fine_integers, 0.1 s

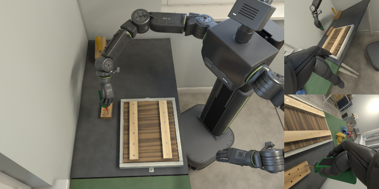R 631 -218 970, 28 -8 -96, 12 99 -5, 35, tips 20 3 104, 20 50 107, 2 50 108, -12 47 103, -26 46 93. L 333 342 1017, 0 0 -100, -50 87 0, 81, tips 13 10 103, 18 -89 104, 3 -90 105, -11 -90 102, -24 -88 86. Base. Camera 808 406 1993, -28 -46 -84, -85 53 0
63067,-21797,97017,1572,28439,-938,3497,1985,276,10422,2009,5021,10737,163,5044,10795,-1233,4745,10271,-2562,4563,9265,33292,34160,101712,8105,-30336,59,8060,1265,1036,10330,1773,-8905,10425,332,-8955,10524,-1054,-9011,10210,-2367,-8788,8574,0,0,0

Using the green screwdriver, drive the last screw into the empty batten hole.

62968,-21744,100088,1585,28420,-938,2019,1495,2067,10223,1807,3985,10389,279,4595,10623,-1010,3839,9856,-2351,4378,9203,33172,34173,101757,8111,-30349,76,8060,1265,1036,10330,1773,-8905,10425,332,-8955,10524,-1055,-9011,10210,-2367,-8788,8574,4,24,-2
